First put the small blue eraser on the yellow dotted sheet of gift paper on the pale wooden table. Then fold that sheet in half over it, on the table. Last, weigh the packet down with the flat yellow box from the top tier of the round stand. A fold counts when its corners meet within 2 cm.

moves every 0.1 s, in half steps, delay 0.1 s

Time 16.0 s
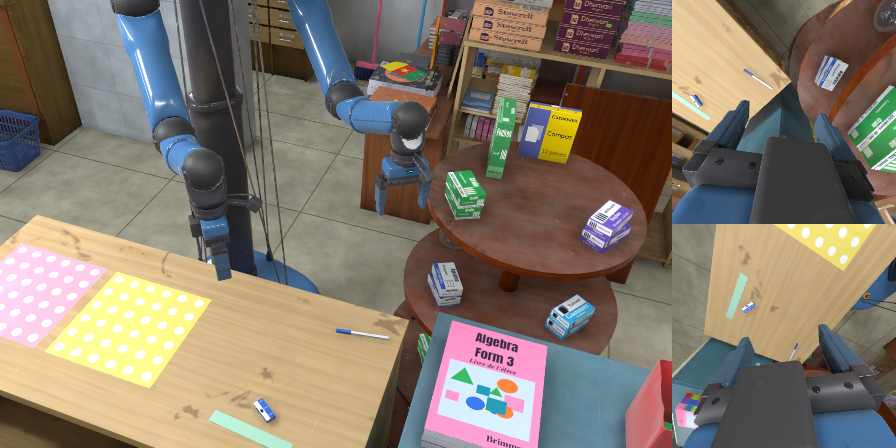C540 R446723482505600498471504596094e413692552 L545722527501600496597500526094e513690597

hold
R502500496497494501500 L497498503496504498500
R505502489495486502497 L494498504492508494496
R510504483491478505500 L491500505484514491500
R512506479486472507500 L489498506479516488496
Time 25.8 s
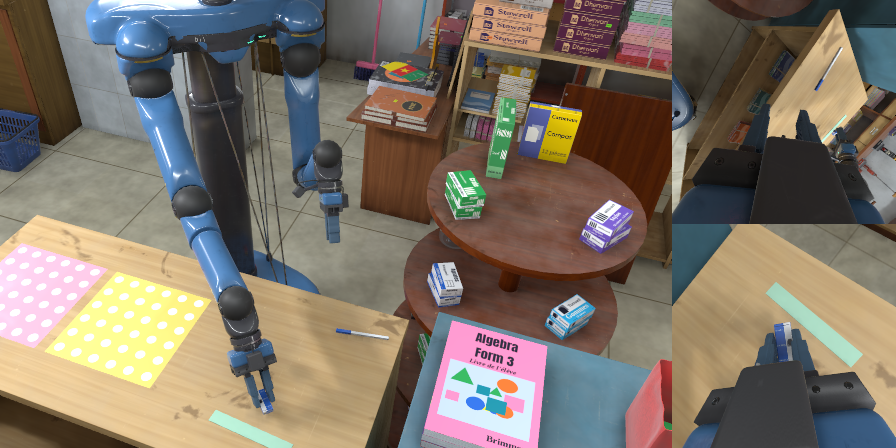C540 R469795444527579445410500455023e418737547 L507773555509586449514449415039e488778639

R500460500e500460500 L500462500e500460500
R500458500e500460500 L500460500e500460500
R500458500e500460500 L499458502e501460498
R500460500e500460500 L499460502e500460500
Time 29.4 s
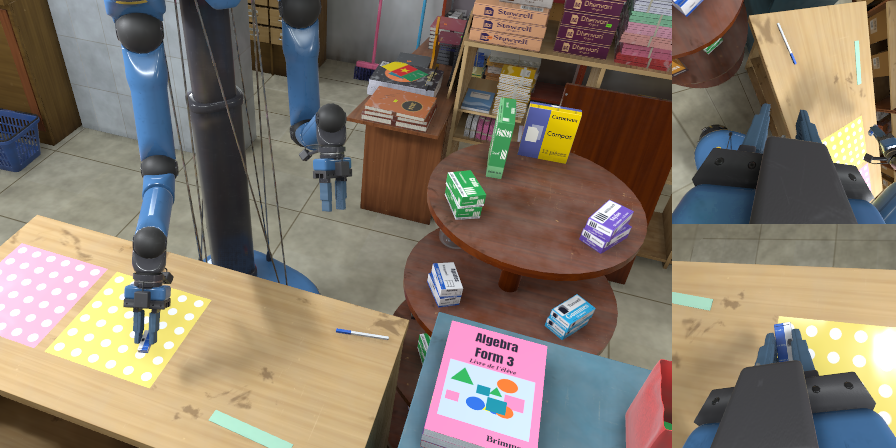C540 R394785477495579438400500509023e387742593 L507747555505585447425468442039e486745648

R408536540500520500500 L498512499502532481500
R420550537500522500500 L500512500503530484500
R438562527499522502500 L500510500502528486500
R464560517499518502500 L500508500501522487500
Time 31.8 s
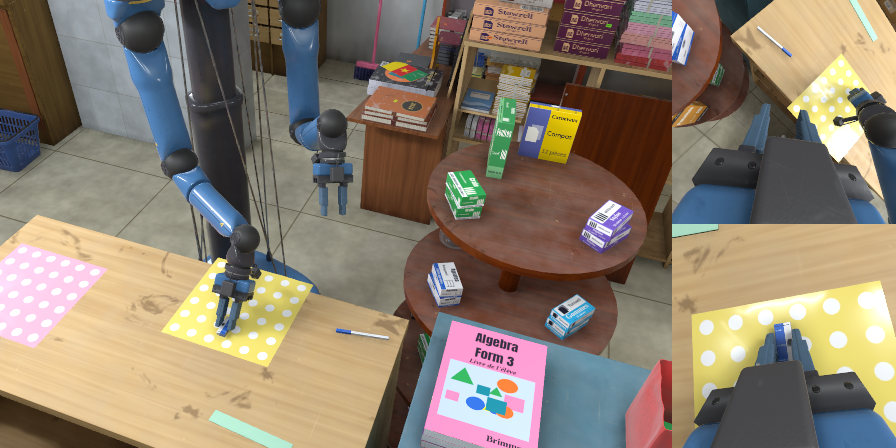C540 R439804505478578442406500534023e400742599 L506751555503585447404487473039e485745650

hold
hold
R502502501
hold
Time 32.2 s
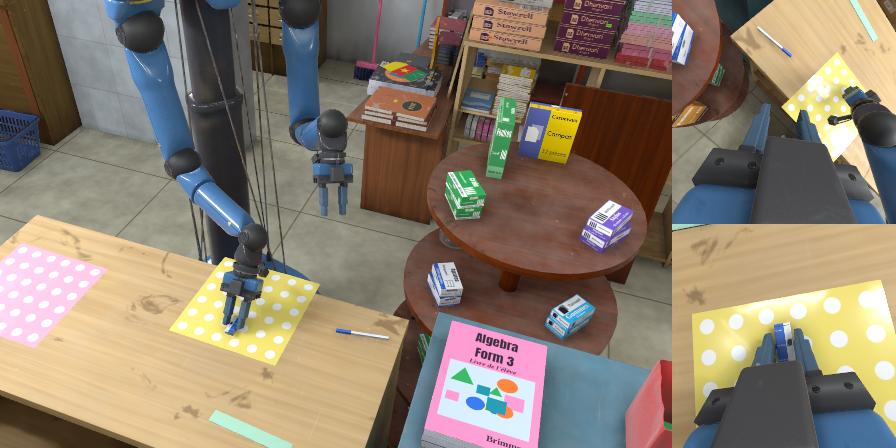C540 R443804506479579442406500535029e402742598 L506751555503585447404487474039e485745650

hold
hold
R501476503501498503500
R502452505502494505500
R507450518504484511500
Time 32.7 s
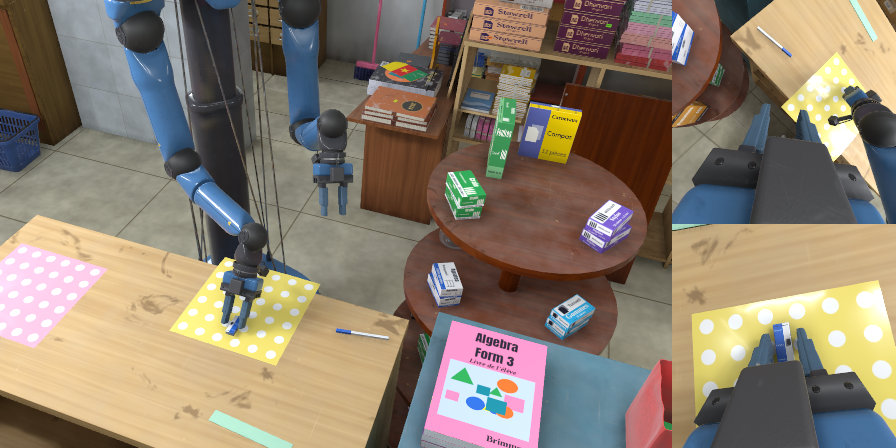C540 R443802506478579442406499534036e402742598 L506751555503585447404487474039e485745650

R511462533505478518503
R513476541506474522500
R515490541506474522504
R514498543507474523500
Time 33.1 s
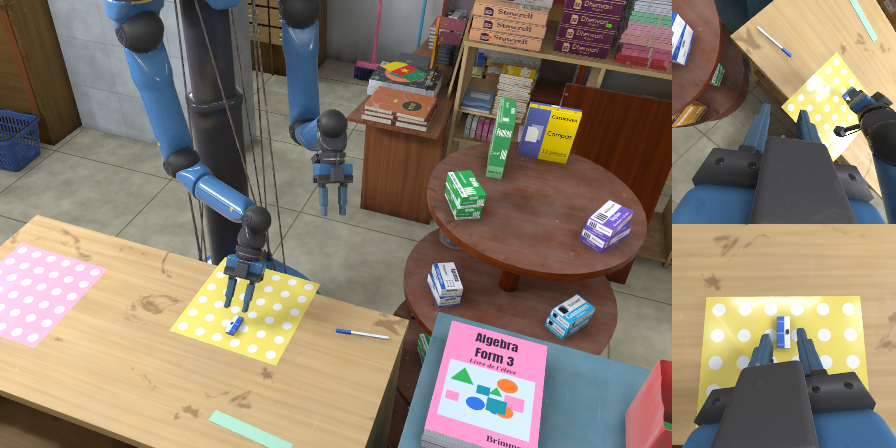C540 R445793512478578442403487519036e400743602 L506751555503585447404487474039e485745650

R516498542507474523500
R515500541506474522500
R514500543506474522503
R516498544506474520500
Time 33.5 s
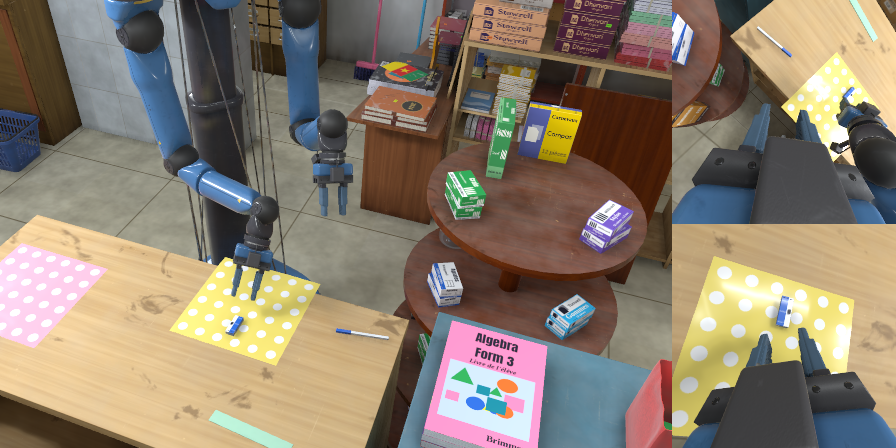C540 R449793522477577441405469498040e399744606 L506751555503585447404487474039e485745650

R516498542506474520500
R514498543506474522500
R514498543507474523504
R515498541507474523500
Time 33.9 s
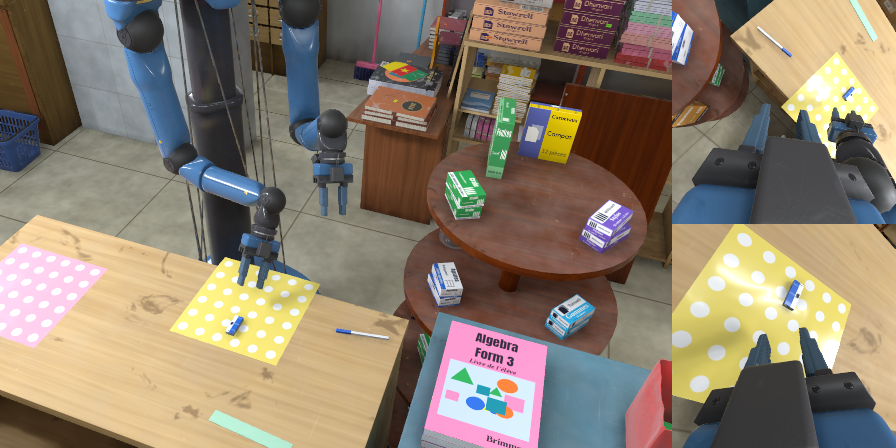C540 R452793532476576439414455477043e398744609 L506751555503585447404487473039e485745650

R515498541506474522500
R516498544506474520500
R516500544508474521500
R516502542506474522500
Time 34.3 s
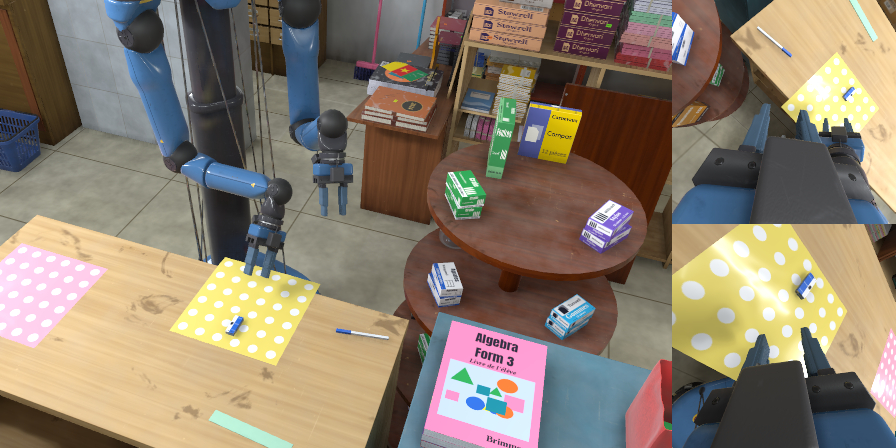C540 R455792540476575438427444460047e397745611 L506751555503585447404487473039e485745650

R515502541506474522504
R515506541507472523500
R514512539508474521506
R513518536506476520500
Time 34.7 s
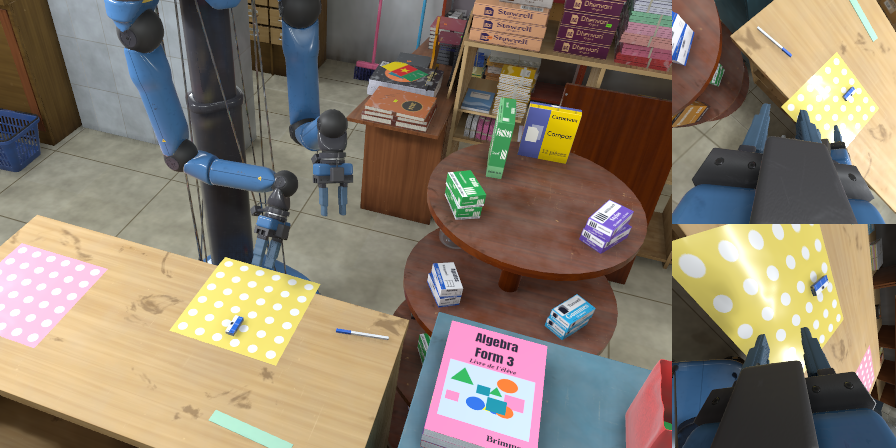C540 R459793551476574437451435442047e398745613 L506751555503585447404487473039e485745650

R511520533505476519500
R510518526504482515500
R507516518504488511500
R502508510
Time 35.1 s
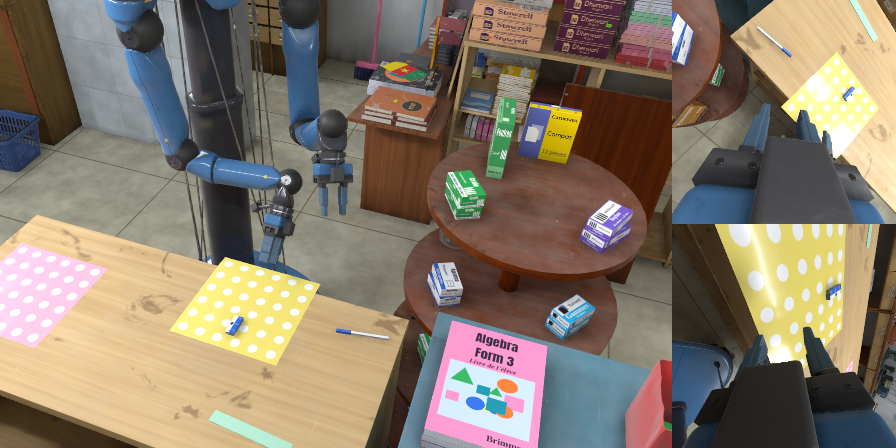C540 R462797558476573436471432433053e399745614 L506751555503585447404487473039e485745650

R501502503502498501500
hold
hold
R501522494496500500500
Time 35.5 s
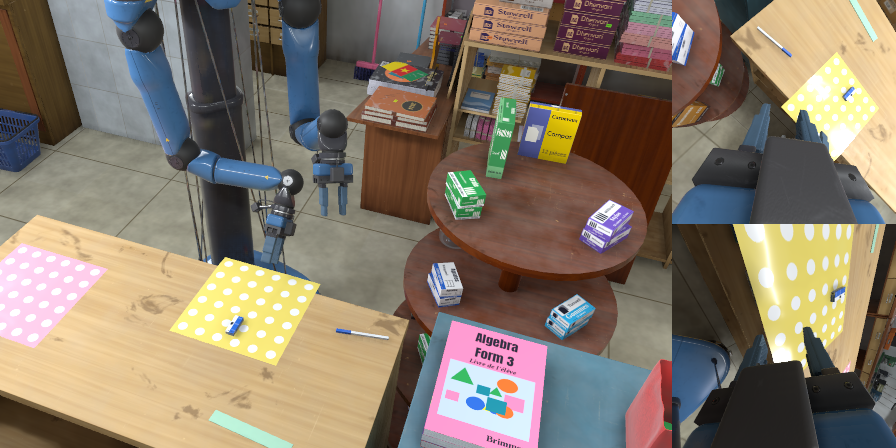C540 R462798559476573436475432431053e399745614 L506751555503585447404487474039e485745650

R501544487493502501490
R499542478
R493526471498500499500
R493514482498500499500
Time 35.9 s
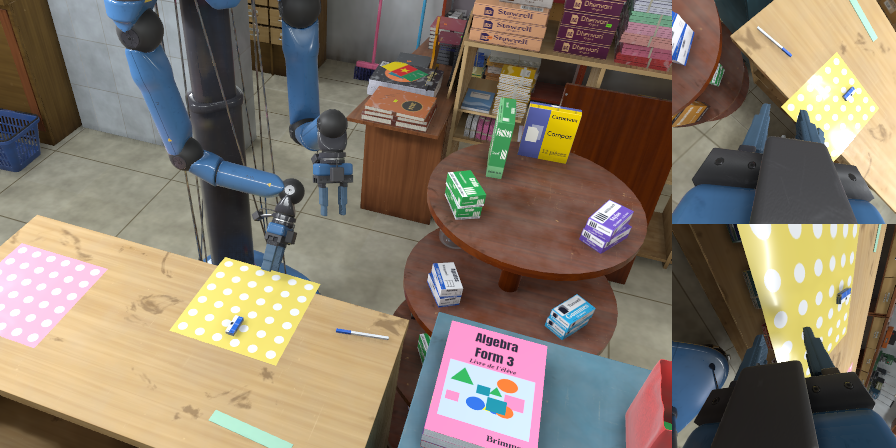C540 R462804557475571434475430433053e402744613 L506751555503585447404487473039e485745650

R498504495
hold
R499498502500500500460
R500500500500500500460
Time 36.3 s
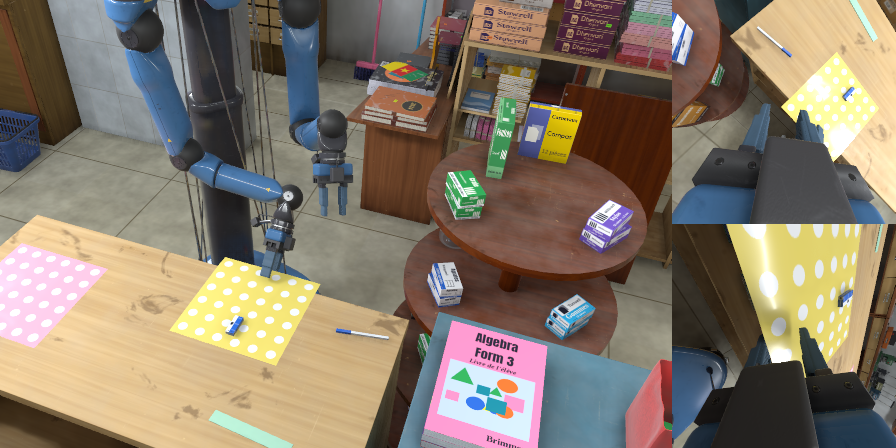C540 R461807554475571434475429434043e402744613 L506751555503585447404487474039e485745650

R500500500500500500470
hold
hold
hold
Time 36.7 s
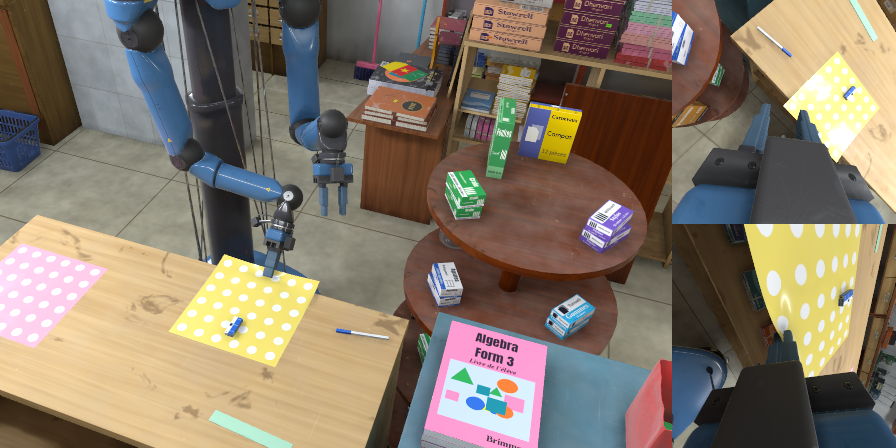C540 R461807554475571434475429434002e402744613 L506751555503585447404487474039e485745650

R500498500502500501500
R499486497508500497500
R498472495516500494500
R495460491521500492500
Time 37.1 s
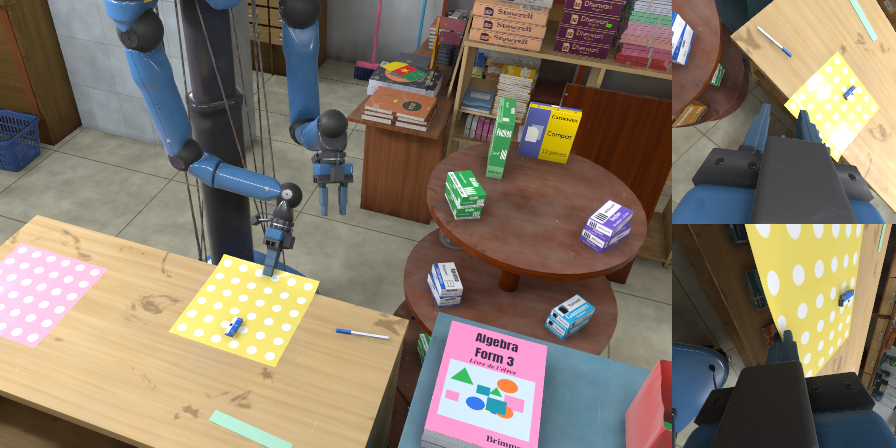C540 R461805553476574437474433431002e401744613 L506751555503585447404487474039e485745650

R494450489526500492500
R495448487526500490500
R496452489526500492500
R497464492520500494500
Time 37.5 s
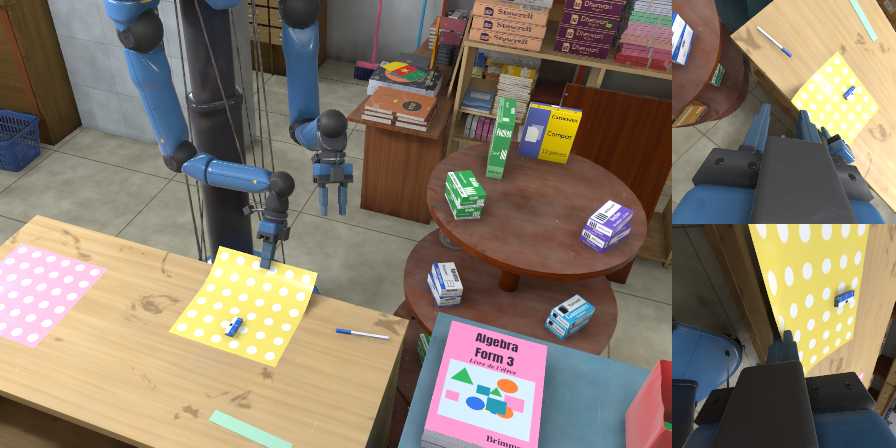C540 R460794551483586452469449419002e397745612 L506751555503585447404487474039e485745650

R498474495513500495500
R499486497
R500496500503500499500
hold
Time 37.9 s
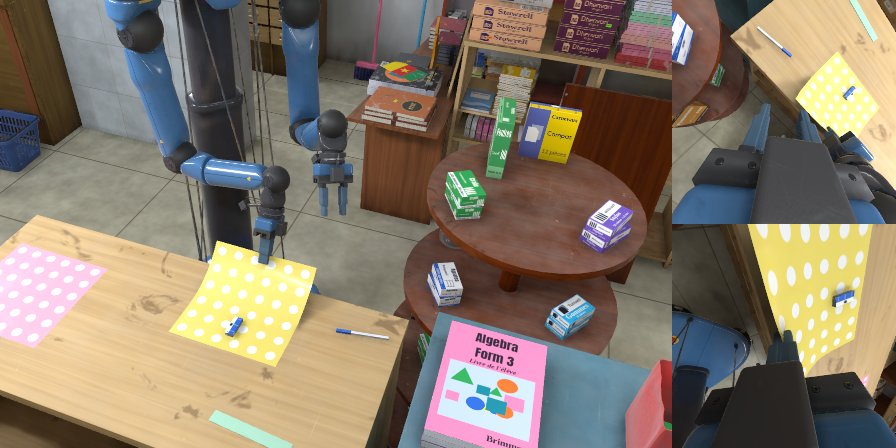C540 R460789550486590460468457415002e398745611 L506751555503585447404487474039e485745650

hold
hold
R499492493508500497500
R495486487518502495500
R493480482527502492500
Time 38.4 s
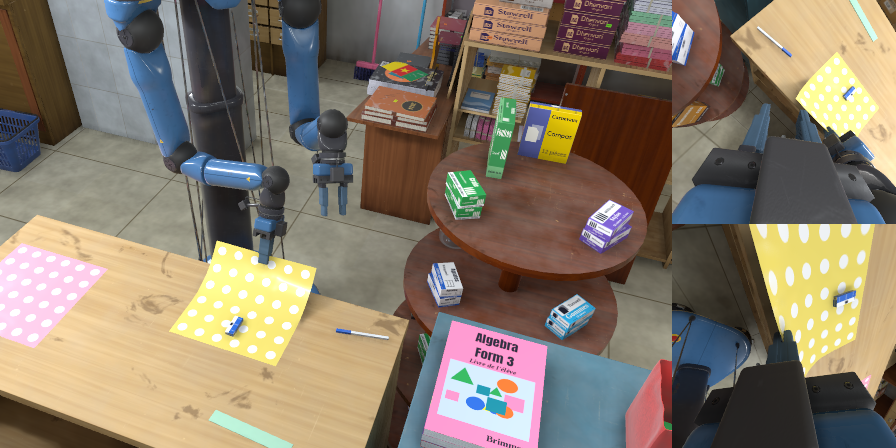C540 R460789549487592463468460414002e398744610 L506751555503585447404487474039e485745650

R491476476531500490500
R491472472533500489500
R488472468533500489500 L499502497500502500507
R485474459530500487500 L493512482499508497500
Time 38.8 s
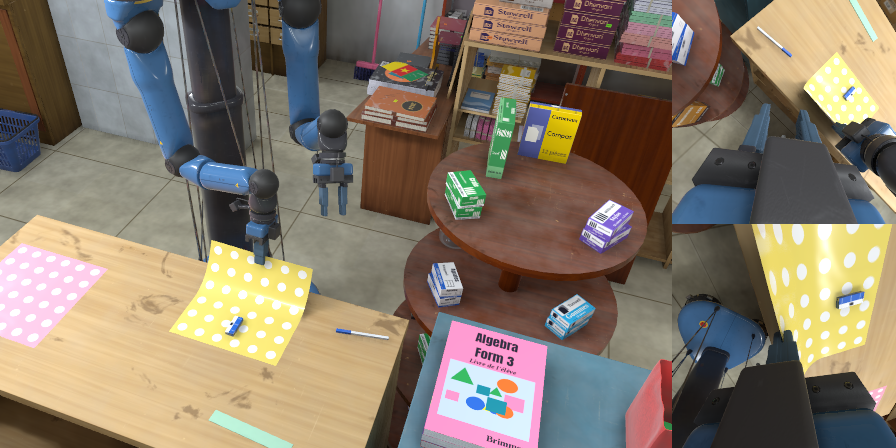C540 R458785545493598481465480408002e401743603 L506751555503585447404487474039e485745650

R481478450526500485500 L485524460495516496516
R478484440519500487500 L476536441493524495500
R476494435516500488500 L472544431493528495526
R476502435517500490500 L470548425492530494500
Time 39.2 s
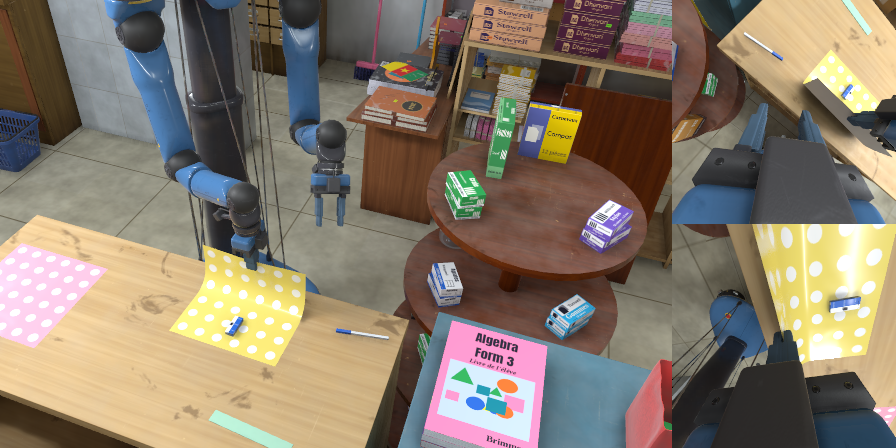C540 R454779535504600503465504407002e404740592 L504755549500583445402488483046e486745648

R476506435520500494500 L468548423490530493510
R478512440523500497500 L468548423490532493500
R479518445525498498500 L468548425492532492509
R479526445522498499500 L465548426492530492500
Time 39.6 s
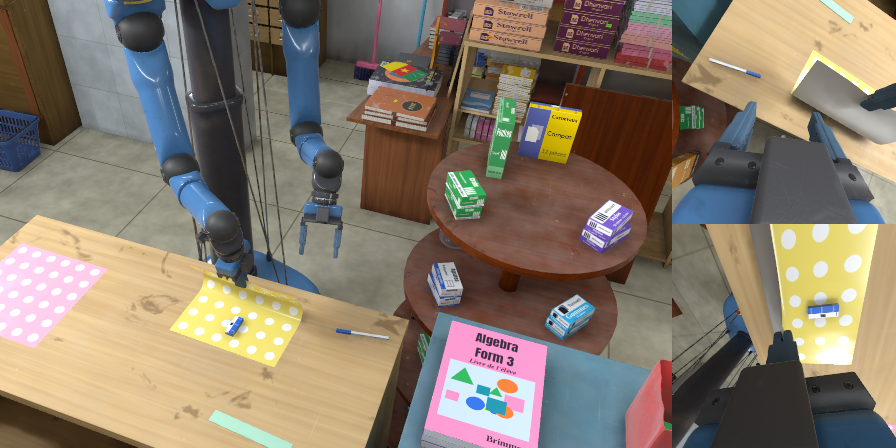C540 R448781519510597521466523409002e405733577 L496767530489580441401493509075e487743640

R477532442517500496500 L458548427492528494505
R477540442 L446548439493524497500
R479546445498500499500 L434544451495518498500
R480550452488500503500 L427538468496510498500
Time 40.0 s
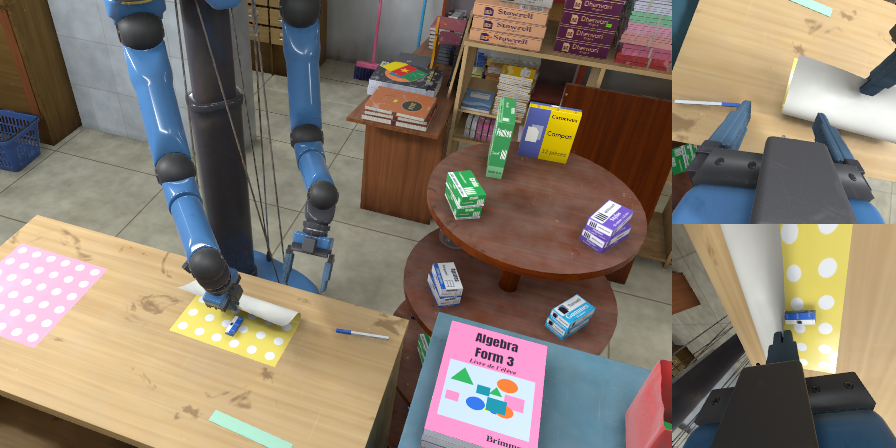C540 R443788506512593534467536413002e407722560 L486778514480578440405499530090e487739628

R482552457482500507500 L426530480
R487542470482500507500 L439522490
R494526480482500505500 L459514495498500499500
R498516490489500504500 L478506499
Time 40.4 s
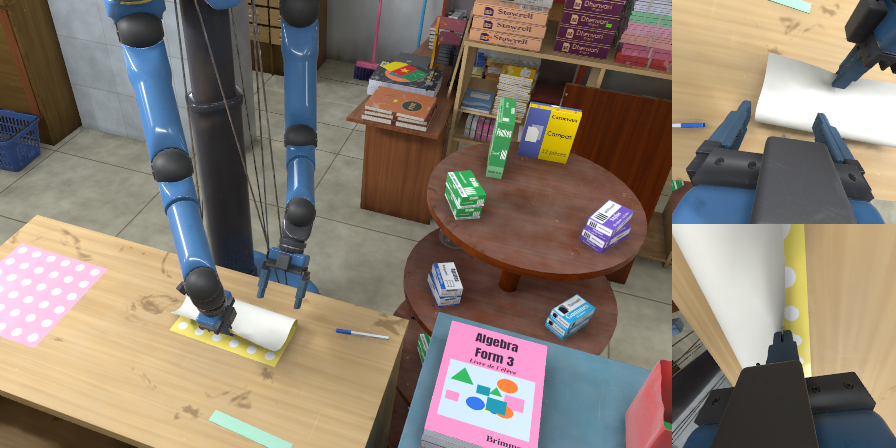C540 R439799497509597524466526410002e408714553 L471785509478577440406500535090e482737624

L494500499
hold
R501500503 L500500500
hold
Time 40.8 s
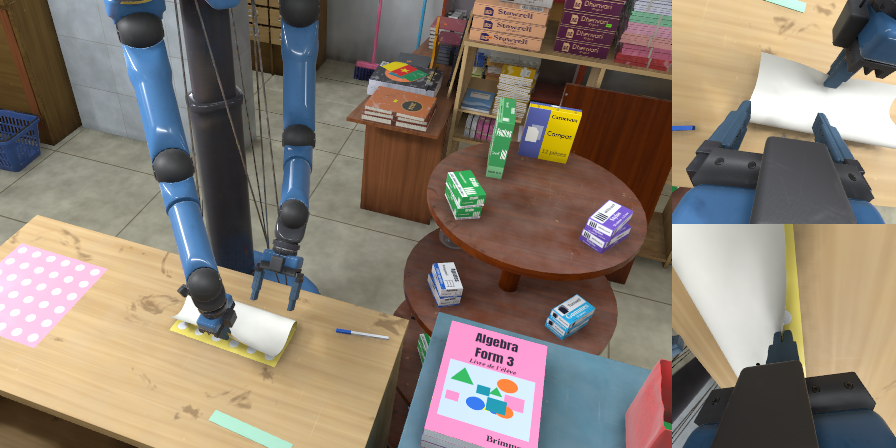C540 R439801495507598520466521408002e408715554 L468786509478577440406500535090e481737624

hold
L478502506500502500500
L452504509
L431504513500504500500
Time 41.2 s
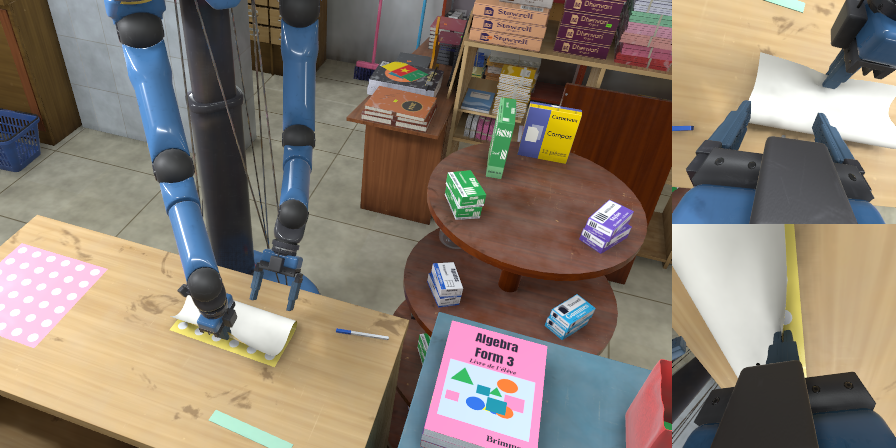C540 R439801496507598520466521408002e408715554 L468786509478577440406500535090e481737624

L419508515500506500500
L426518515
L443530514500502500500
L472540514
